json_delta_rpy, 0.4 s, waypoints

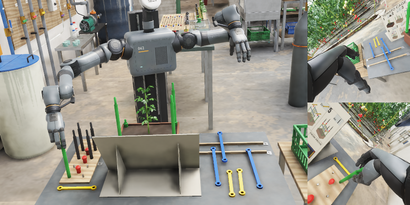R 682 -534 190, 4 1 -100, 100 -1 4, 29, tips 17 24 124, 26 69 125, 6 70 125, -13 40 67. L 494 351 405, 0 0 -100, -100 0 0, 96, tips 17 13 122, 29 -106 123, 6 -107 125, -18 -107 121. Base. Camera 2014 -355 910, -90 16 -40, 21 97 -8

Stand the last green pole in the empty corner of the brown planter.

{"right": {"position": {"x": -0.1, "y": 0.3, "z": -8.0}, "rotation": {"roll": -0.1, "pitch": -0.1, "yaw": 0.0}, "thumb": {"thumb_x": 0.0, "thumb_y": 1.5, "thumb_z": 0.0}, "index": {"index_x": -0.1, "index_y": -1.5, "index_z": 0.0}, "middle": {"middle_x": 0.0, "middle_y": -1.5, "middle_z": 0.0}, "ring": {"ring_x": 0.0, "ring_y": 0.0, "ring_z": 0.1}}, "left": {"position": {"x": -0.3, "y": 0.3, "z": 0.1}}, "base": {"forward": -0.1, "left": 0.0, "turn_left": 0.0}}
